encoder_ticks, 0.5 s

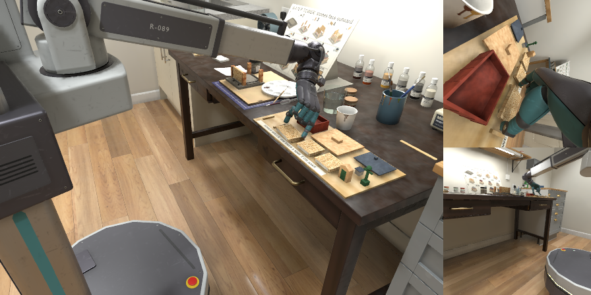R joints 17 74 209 -36 -104 84, 554 -267 795, -48 19 -85, -37 -93 0, 56, tips 15 -4 122, 15 99 120, 6 36 87, -8 32 78, -18 33 70. Torso joints 667. Base. Camera -150 -777 1267, 53 65 -54, 77 -64 -2
2247,2886,209,1639,860,3005,56,15,-4,122,15,99,120,6,36,87,-8,32,78,-18,33,70,667,0,0,2048

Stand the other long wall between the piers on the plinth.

2247,2875,213,1643,865,3018,57,15,-4,122,15,99,120,6,36,87,-8,32,77,-18,33,71,667,0,0,2048
